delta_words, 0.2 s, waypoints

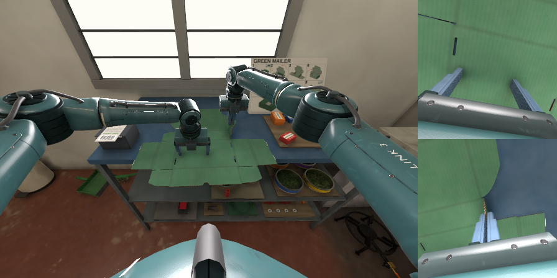R 100 353 543, 1 99 11, 100 -1 4, 3. L -61 410 407, -1 98 21, 100 0 3, 99. Base. Head 0 40. Camera 1246, 0 64 77, 100 0 0

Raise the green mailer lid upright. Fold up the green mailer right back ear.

R down 2 away 1 tipleft 1 close 3 L left 1 down 10 away 1 tipaway 0 open 1 B500500500
